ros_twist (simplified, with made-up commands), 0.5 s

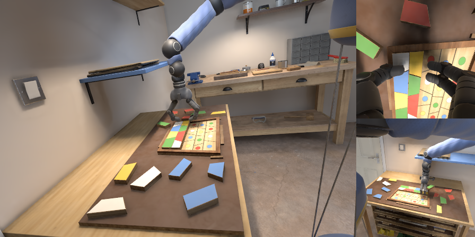R 630 -499 57, 0 0 -100, -95 30 0, 49, tips 0 -36 159, 15 35 161, -15 35 161. Base. Camera 718 419 388, -6 -94 -32, -98 11 -16

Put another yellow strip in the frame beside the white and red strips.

twist: {linear: {x: 0.092, y: 0.188, z: 0.005}, angular: {x: 0.00, y: 0.00, z: 0.02}}
gripper: {position: 0.048}
thumb: {thumb_x: 0.000, thumb_y: 0.000, thumb_z: 0.000}
index: {index_x: 0.000, index_y: 0.000, index_z: 0.000}
middle: {middle_x: 0.000, middle_y: 0.000, middle_z: 0.000}
cmd_vel: {linear: {x: 0.000, y: 0.000}, angular: {z: 0.000}}
